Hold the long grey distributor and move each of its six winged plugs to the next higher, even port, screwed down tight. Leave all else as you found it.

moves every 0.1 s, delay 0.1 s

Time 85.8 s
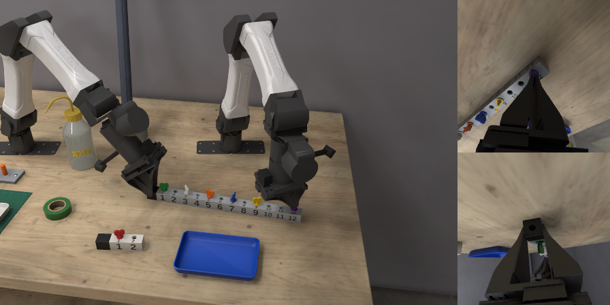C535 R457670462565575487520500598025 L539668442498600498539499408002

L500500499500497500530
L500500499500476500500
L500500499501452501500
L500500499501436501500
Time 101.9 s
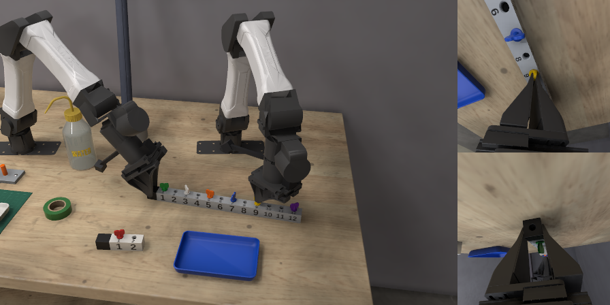C535 R457670462565575487520500598025 L518668446498600499555502584002

L501501500501436501500
L500501500501438501500
L500501501501455501500
L501501501501477500500
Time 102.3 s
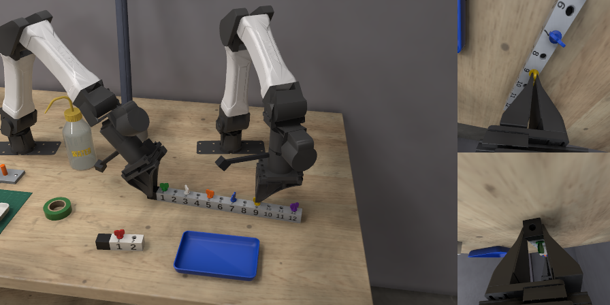C535 R457670462565575487520500598025 L518667446497600498476501597002

hold
hold
L501501500499525499530
L501501500499550499500
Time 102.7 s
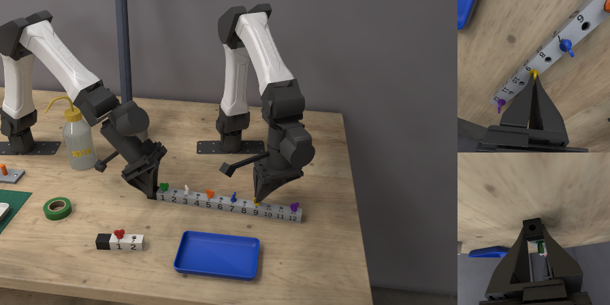C535 R457670462565575487520500598025 L518667446498600498467501594002

L501500500499566499500
L501500500499568498500
L500501500498569498500
L499501500498569499500
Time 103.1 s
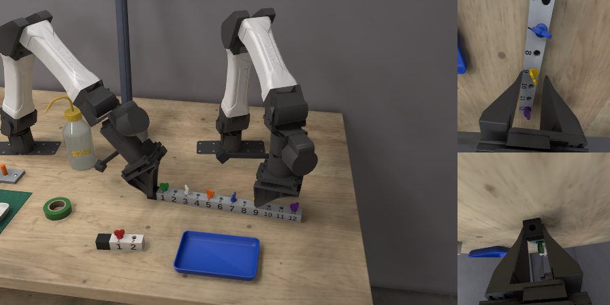C535 R457670462565575487520500598025 L518668446495600496540506592032

L499501500499569499500
L499501500499569499500
L499501500499570499500
L499500500498569499500
